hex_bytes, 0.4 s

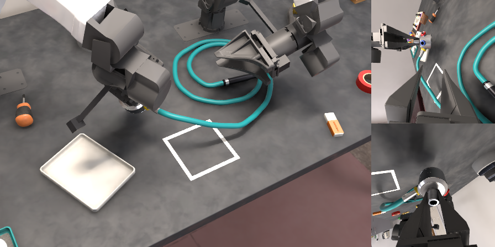R -69 693 649, 24 73 65, -80 -23 56, 19. L 115 682 758, -85 35 -40, 20 91 37, 40. Camera 800, 4 77 64, 100 -6 0

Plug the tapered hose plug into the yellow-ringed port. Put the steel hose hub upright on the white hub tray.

A2C80666689AA80610DFE800800801800800800765
